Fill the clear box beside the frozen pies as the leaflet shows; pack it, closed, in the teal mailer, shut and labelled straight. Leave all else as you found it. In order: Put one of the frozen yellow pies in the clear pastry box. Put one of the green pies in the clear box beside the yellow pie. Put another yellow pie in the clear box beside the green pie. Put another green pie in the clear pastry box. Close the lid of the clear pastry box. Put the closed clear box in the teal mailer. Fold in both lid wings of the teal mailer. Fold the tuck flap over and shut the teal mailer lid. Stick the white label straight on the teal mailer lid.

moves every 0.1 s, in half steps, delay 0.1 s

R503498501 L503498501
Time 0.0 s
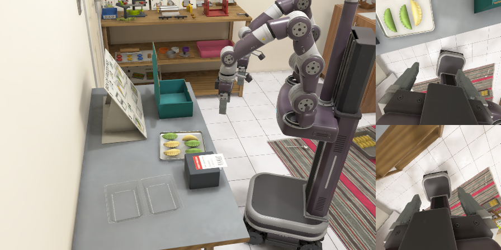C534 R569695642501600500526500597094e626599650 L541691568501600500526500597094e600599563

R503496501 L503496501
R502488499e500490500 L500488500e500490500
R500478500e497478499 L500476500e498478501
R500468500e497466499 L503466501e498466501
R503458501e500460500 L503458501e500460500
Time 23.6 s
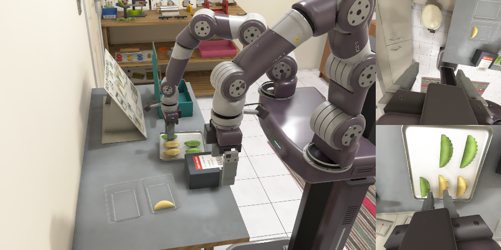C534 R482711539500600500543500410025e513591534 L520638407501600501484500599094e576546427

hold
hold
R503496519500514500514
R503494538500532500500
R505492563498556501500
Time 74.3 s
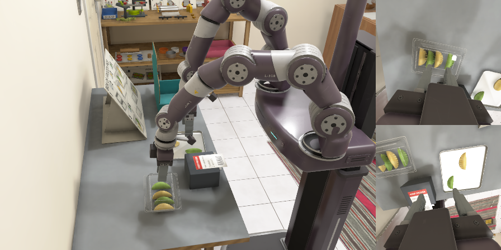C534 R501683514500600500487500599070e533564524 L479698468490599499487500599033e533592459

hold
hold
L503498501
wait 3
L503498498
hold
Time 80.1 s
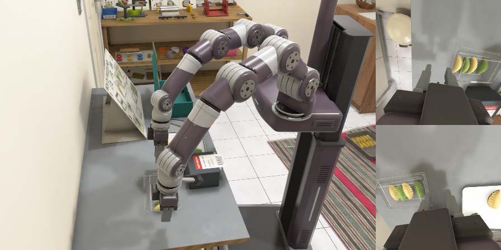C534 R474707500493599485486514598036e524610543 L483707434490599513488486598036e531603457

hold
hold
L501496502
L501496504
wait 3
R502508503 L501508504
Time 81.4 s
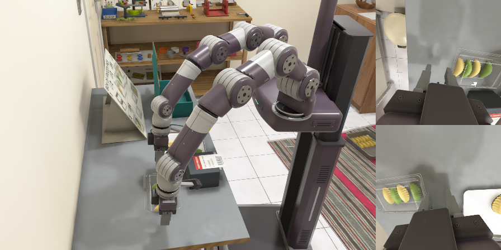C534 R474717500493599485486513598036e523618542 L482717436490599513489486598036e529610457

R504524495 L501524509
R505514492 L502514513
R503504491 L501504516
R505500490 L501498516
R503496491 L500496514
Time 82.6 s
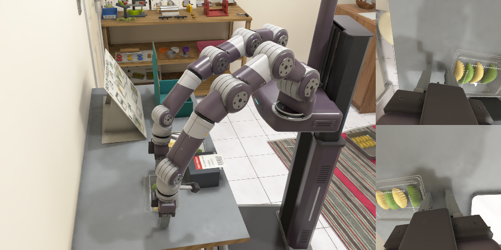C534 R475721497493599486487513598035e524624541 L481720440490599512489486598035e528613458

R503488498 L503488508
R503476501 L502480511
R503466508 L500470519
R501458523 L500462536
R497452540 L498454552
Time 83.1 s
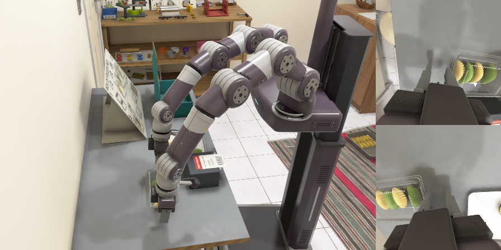C534 R474714501493599486487513598035e523616542 L481713444489599512489487598035e529607461

R496448555 L497450569
R497446569 L497448580
R499444575 L500448588
R502446577 L504448590
R508448578 L508452590
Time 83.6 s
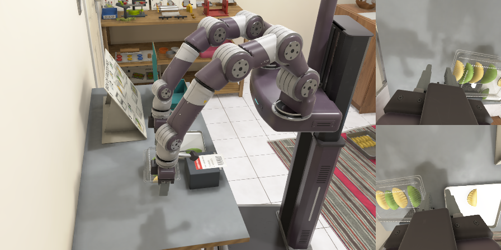C534 R474700521493599485487514598035e522597553 L481700464489599511488487599034e531592473

R514450579 L514454591504500499500
R518456579500496500500 L520456592
R522460581 L522458593
R527462582 L528464594
R532466582 L531468595
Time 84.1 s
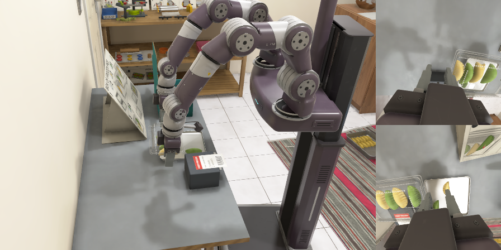C534 R478691541493599485486514598034e526581567 L486690485489599512488487598034e537580486

R534472581 L532472594503500501500
R534478581 L537478593
R535484575 L534482585
R533488565 L530486576
R523492547 L521492558
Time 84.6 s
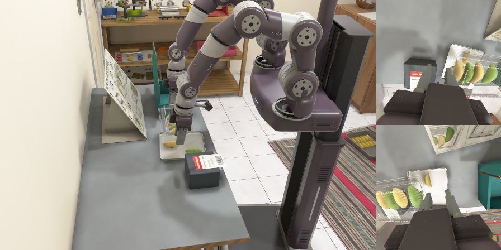C534 R487685564492599485486514598034e531572579 L495685507489599511487487598034e544573497

R516494528 L513494539
R511498510 L507496522
R506498498
hold
R504498495499498498500
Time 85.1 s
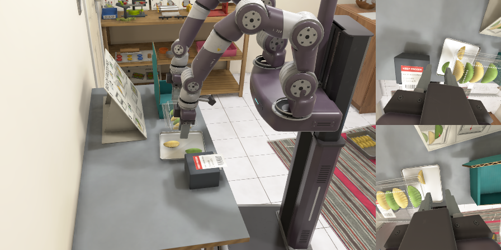C534 R488685567493599485486513598034e532570582 L497685510489599512487487598034e545572499

hold
hold
R507498507 L503496519
R514498525 L508496535503500501500
R522500548 L517498558
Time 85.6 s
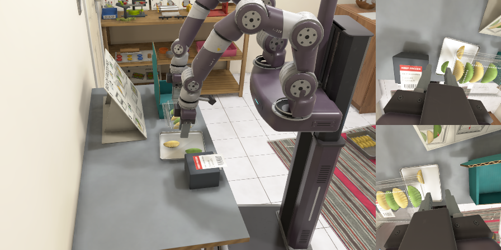C534 R489685570493599485486514598034e532570583 L497685513489599512487487598034e545572501

R525502567500498500500 L521500580
R524502585 L522500596
R522506593 L520502604
R517508596500496500500 L515506607
R513510597e499506532 L509506609504500499500e500520555
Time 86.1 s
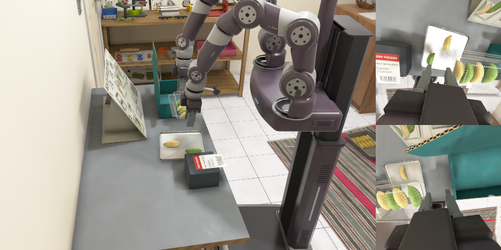C534 R494686593493599485484514598035e535570597 L503687537489599511486488598035e546572514

R507512595e493514559 L502508609e497526554
R501512597 L494508609
R494512597 L487506609
R490514595 L483508606
R485512594 L481508606504500502500
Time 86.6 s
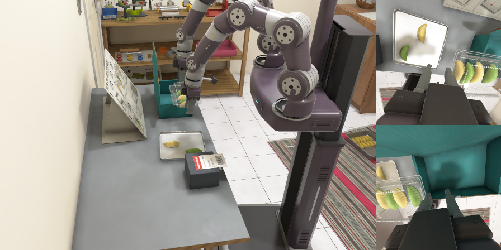C534 R493690621493599485484514598035e533575614 L502690564490599511486488598035e544580529

R482510593 L475506605
R478510591 L469506603
R474510588502498499500 L467506600
R472508582 L467504593
R475508571 L471502583
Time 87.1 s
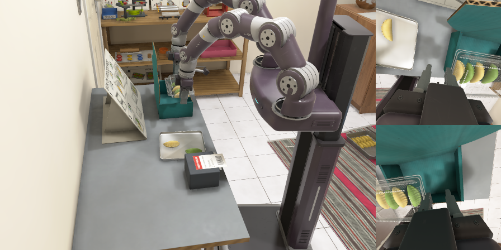C534 R485693647494599485483514598035e530586628 L494693590490599510485488598035e539594544

R481506551 L477500563
R491502530 L485498543
R497498509 L493496522
hold
R505498492 L499494506
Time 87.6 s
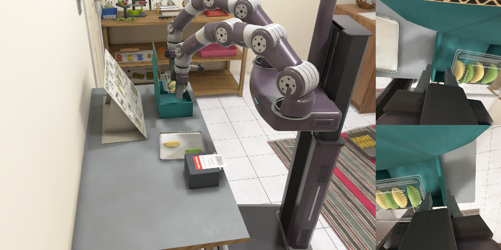C534 R482694656493599486483513598035e529592632 L491694599490599511485487598035e538601548

hold
hold
R500502493 L498498504
R497506492 L495502503503500501500
R493514490497498499500 L489510502
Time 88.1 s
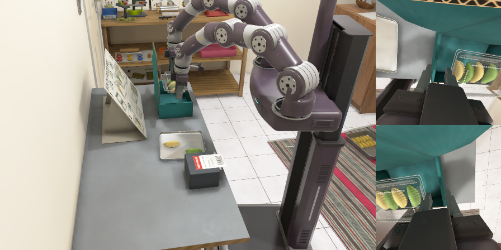C534 R481694656493599486483513598035e528593632 L490695599490599511485487598035e537602548

R489520490 L485516503
R487528492 L483524504
R489538490 L486532504
R493546490 L491542504504500502500
R499550491 L495546503
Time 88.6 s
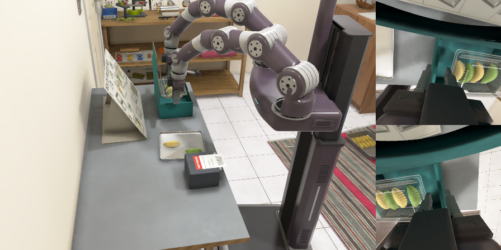C534 R477703655494599485483514598035e525602633 L487704599490599511485487598035e534611549

R502552492 L498548504
R503550491500498500500 L498546504
R503546491 L498540504
R505538492 L498530504
R505528492 L501522504
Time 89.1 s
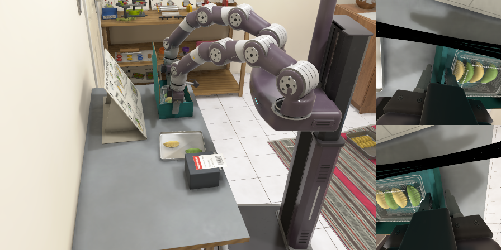C534 R477716655494599486482513598035e523612634 L486717599490599512485487598035e533621550

R506518491 L501514504
R505510492 L499506506
R505506492 L499502506
R505504492
L501496504
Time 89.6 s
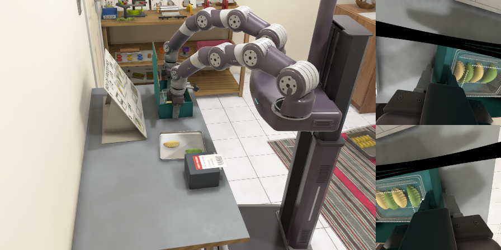C534 R477719655494599486482513598035e523615634 L486720599490599512485487598035e533625550

L501496504501500502500
hold
hold
R506498494 L501494502
R503498498503500501500 L503494498498500501500
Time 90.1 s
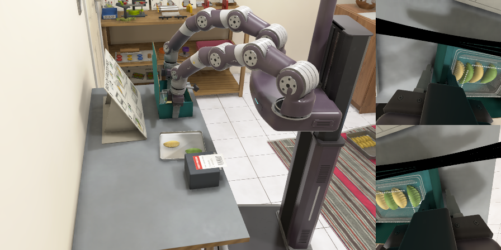C534 R477720655494599486482513598035e523615634 L486720599489599511484487598035e533624550

R501494502506500501500 L503490493494500499500
R499488506508500502500 L505486490492500498500
R498476508508500502500 L506478487492500498500
R500462507506500501500 L505466490494500499500
R501444502504500499500 L505444492496500501500
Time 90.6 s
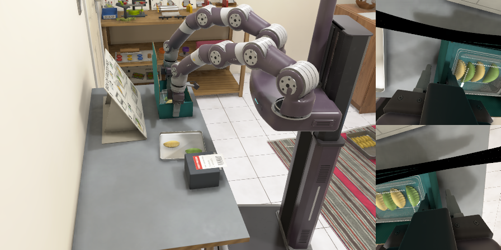C534 R476715657492599492483507598036e523610633 L487715597490599505484493598036e534621551

R503430498503500501500 L505430492
R506424484 L502426482
R510428465 L500430464499500498500
R516442432 L500444433
R521456408 L499460403498502497500
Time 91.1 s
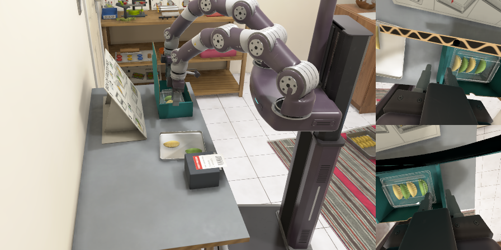C534 R478698650492599493483505598036e526592627 L487698589490599504484494599036e534602546

R523468404 L500472383498506497500
R522478416 L501478373497506495500
R514488445 L500480371497506495500
R508496471 L498480372497506495500
R504498488 L499480370495506496500
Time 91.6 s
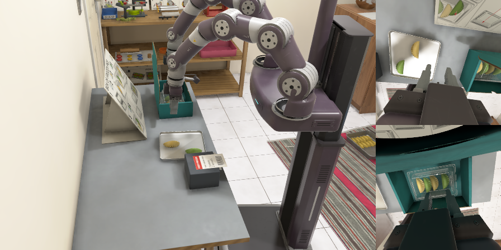C534 R482693633492599494483505598036e528582617 L486692556494600504490495599036e533586528

L500480369495506496500
L499480370497506495500
Re497502502 L499480370497506495500e501482432
L499480367495506496500
L500480369495506496500
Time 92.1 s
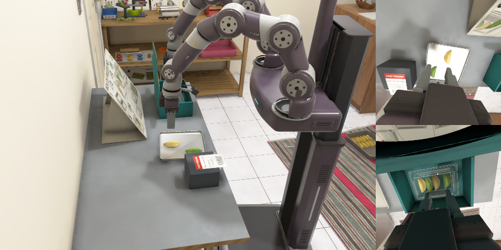C534 R482693632492599493483505598036e528582617 L484686518498600502496498600036e533579509

L500482376495506496500
L500484386
L499486410496502498500
L500490441
L500494471
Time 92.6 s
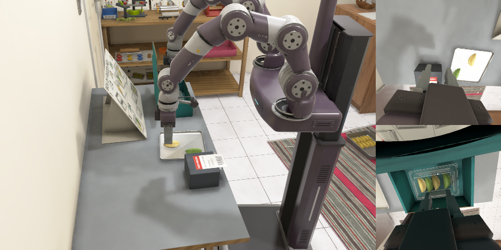C534 R482693632492599493483505598036e528582617 L484683496500600501499499600036e533576495

L501498490
R503498501
L502498499
hold
hold
R502498496 L502498496
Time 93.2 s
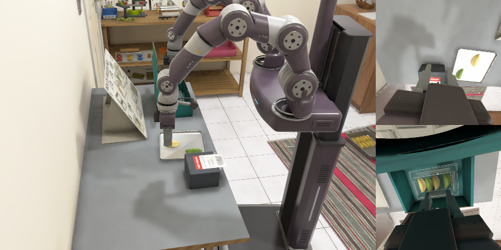C534 R482693632492599493483505598036e528582617 L484683495500600500499500600036e533576495

L502500496
hold
hold
hold
B500498500
B499491502
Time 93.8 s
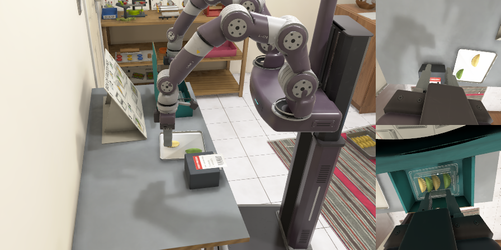C534 R482693632492599493483505598036e528582617 L484683495500600500499500600036e533576495

B497482504
B495473505
B494465507
B493457509
B491449510
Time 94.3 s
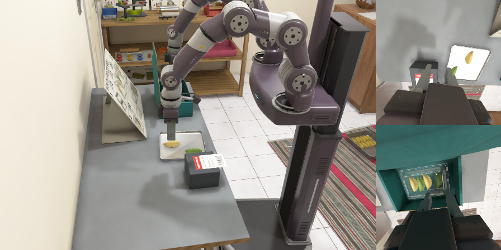C534 R482692645492599493480505598036e528582632 L487683508500600500497500600036e537576510

B490444512
B490439513
B490435513
B490433513
B489432514
